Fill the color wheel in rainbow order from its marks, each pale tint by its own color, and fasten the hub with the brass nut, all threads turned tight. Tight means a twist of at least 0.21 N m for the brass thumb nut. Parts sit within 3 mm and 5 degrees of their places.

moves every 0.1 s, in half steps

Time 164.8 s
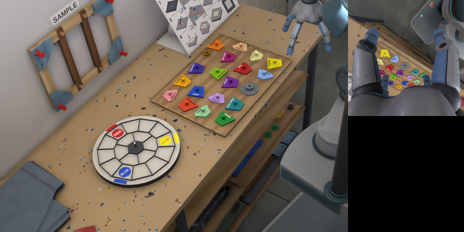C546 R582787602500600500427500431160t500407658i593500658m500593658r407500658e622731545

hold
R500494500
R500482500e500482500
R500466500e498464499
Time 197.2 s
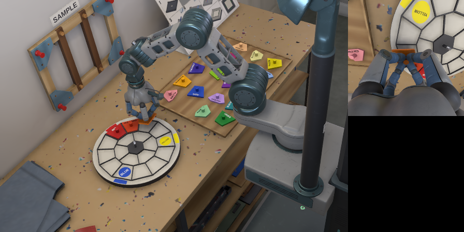C546 R429831565500600500402500479009t500486656i515500655m500514655r486500656e486725548

R494526492500502500500
R499520497
R500512500
R502506501
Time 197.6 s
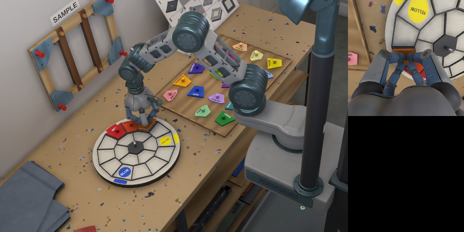C546 R428836564500600500402500480009t500486656i515500655m500514655r486500656e483727548

hold
hold
hold
R499504502500502500500
R499510502500504500500
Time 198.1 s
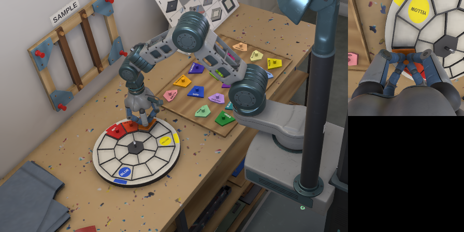C546 R428836564500600500402500480009t500486656i515500655m500514655r486500656e483728548

R499514502
R500512500
R500510500
R500508500
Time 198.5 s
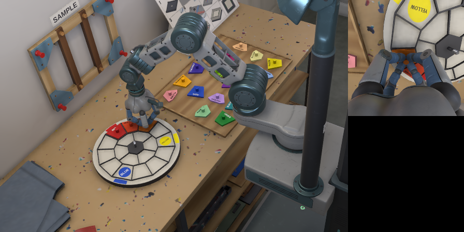C546 R428839565500600500402500481009t500486656i515500655m500514655r486500656e482729548

R500506500
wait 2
R500502500t500502499i495500498m500496498r504500498
R500498500t500500501i501500500m500501500r501500500
R500492500t500498500i502500500m500502500r498500500
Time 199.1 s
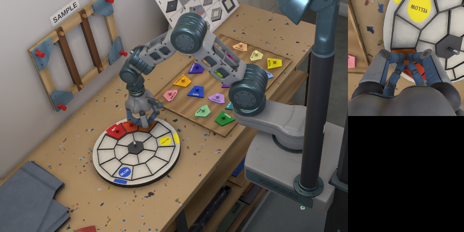C546 R428839564500600500402500481011t500485656i516500656m500515656r486500656e482729548

R502480501t500496500i504500500m500504500r496500500
R502464501t500488500i511500500m500511500r487500500
R503456503t500486501i514500501m500513501r485500501
R508460515500502500500i510500501
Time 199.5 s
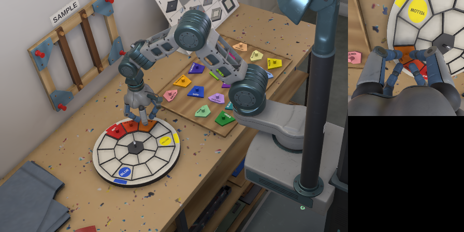C546 R428832565500600500402500481031t500474656i525500656m500524656r476500656e485726547

R517474531500508500500i505500501m500506501r494500501
R532488552500518500500
R544496571500526500500
R557498592498536499500
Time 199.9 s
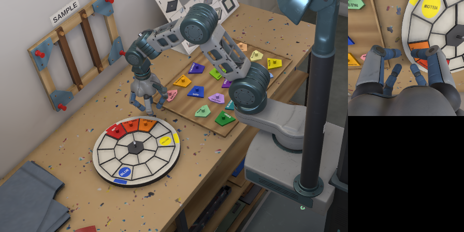C546 R436829577500600500400500496041t500470657i530500657m500530657r470500657e490724552

R562500606498544499500
R567500612500548500500
R569500613500548500500
R569500613500548500500
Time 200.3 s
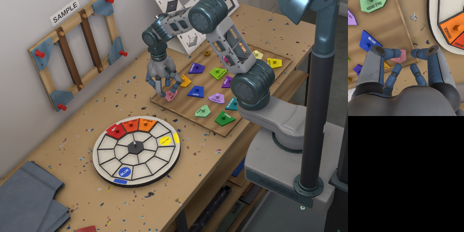C546 R450829601500600499405500531041t500470657i530500657m500530657r470500657e497724563

R567500612501548498500
R559506597501546498500
R550512581502542501500
R537522560502532501500
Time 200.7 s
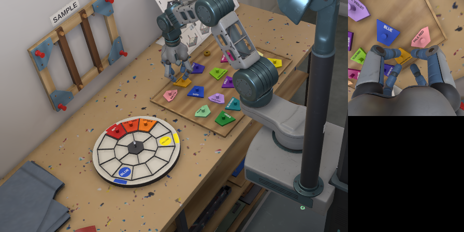C546 R461830619500600500418500557041t500470657i530500657m500530657r470500657e502726575

R524526542502522501500
R512526521500512500500
R504522508
R500516500
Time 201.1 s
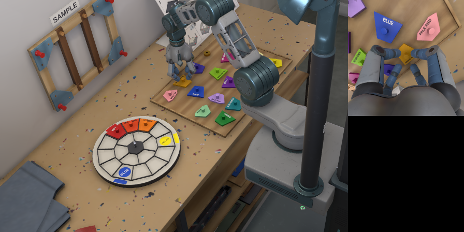C546 R464835625500600499424500565041t500470657i530500657m500530657r470500657e503729580

hold
R501502498
hold
hold
R499516497t500505500i495500500m500495500r505500500
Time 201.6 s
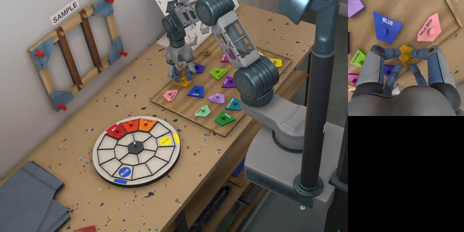C546 R464836624500600500424500565041t500470657i530500657m500530657r470500657e502729580

R499530497t500511500i489500500m500489500r511500500
R499528497t500511500i489500500r511500500
R500516500t500511500i489500500m500489500r512500500
R500506500t500501500i497500499m500497499r503500499
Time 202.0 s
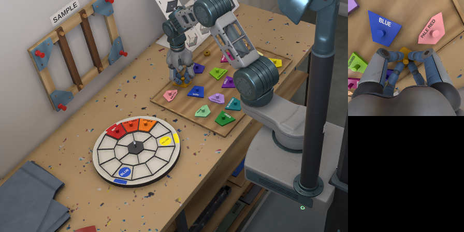C546 R464841624500600500424500565018t500482657i519500657m500519657r481500657e501731581

R500502500t500504498i493500497m500493497r508500497
Rt500507496i488500494m500488494r512500494
Rt500508497
Rm500491496
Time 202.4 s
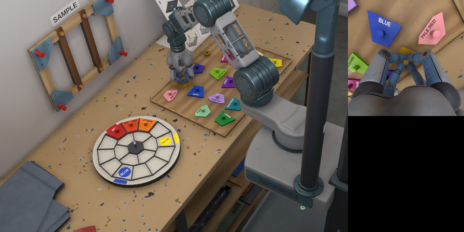C546 R464842624500600500424500565010t500485655i514500655m500514655r486500656e501732581

hold
R500492500
R500482500
R500468500
